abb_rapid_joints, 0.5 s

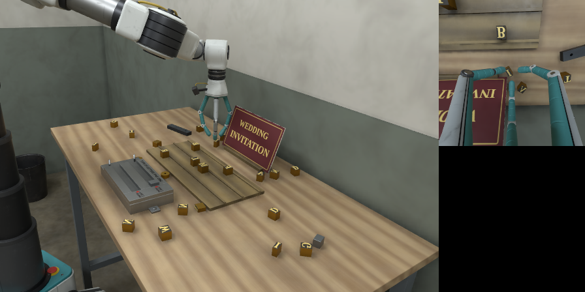R joints 47 60 -64 89 70 -78 -7, 540 -464 44, -1 0 -100, 83 55 -1, 33, tips 0 -24 199, 20 11 199, -20 12 199. Torso joints 534. Base. Camera -489 -1112 529, 78 48 -40, 53 -85 3
MoveAbsJ [47.2,60.5,-64.4,89.2,69.7,-77.6,-7.2], vmax, fine, tool0;
g_MoveTo 33.4;
Set_thumb [0.0,-23.5,199.3];
Set_index [19.7,11.2,199.0];
Set_middle [-20.1,11.5,199.3];
Set_torso [534.1];
Set_base [0.0,0.0,0.0];

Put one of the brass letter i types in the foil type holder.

MoveAbsJ [46.1,59.7,-64.7,87.8,68.9,-76.0,-7.1], vmax, fine, tool0;
g_MoveTo 33.6;
Set_index [20.0,11.2,199.0];
Set_middle [-20.2,11.5,199.2];
Set_base [-0.1,-0.1,0.0];
